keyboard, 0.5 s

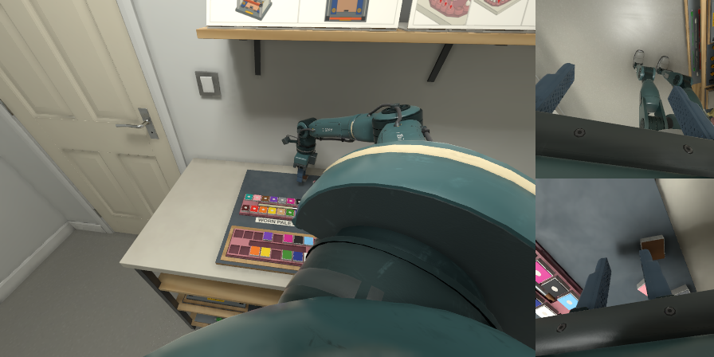R 136 531 622, 0 100 -1, 41 1 91, 35. L -466 233 -161, 0 100 0, 62 0 79, 110. Base. Head -52 41. Camera 589, 0 66 75, 100 0 0

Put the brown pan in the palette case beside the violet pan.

R> d14 f1 w24 e2 j1
